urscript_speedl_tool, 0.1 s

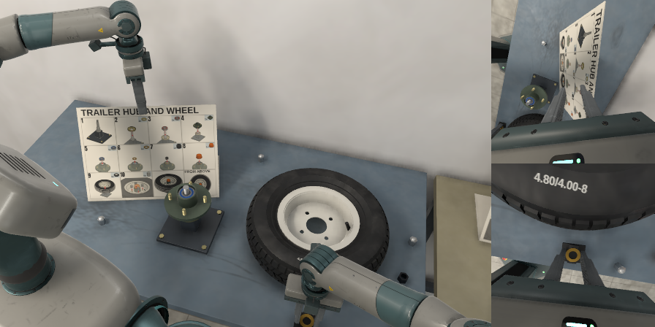R 163 1062 474, 0 100 0, 97 0 -24, 36. L -288 764 965, 0 100 -1, -24 0 97, 37. Base. Camera 1086, 0 72 69, 100 -1 0

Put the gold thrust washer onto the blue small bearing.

speedl(in_tool([0.003, -0.021, -0.094, 0.00, 0.00, 0.00]), a=5) # right
rq_move(203) # right
speedl(in_tool([0.000, 0.000, 0.000, 0.00, 0.00, 0.00]), a=5) # left
rq_move(182) # left
set_base([0.000, 0.000, 0.00])
